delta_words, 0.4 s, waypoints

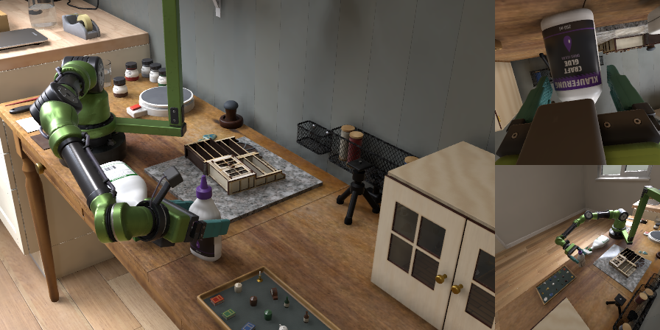R -75 627 951, 60 40 69, -75 0 66, 84. Camera 712, 0 48 88, 100 -1 0

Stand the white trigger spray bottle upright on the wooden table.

R left 6 up 7 near 8 cw 3
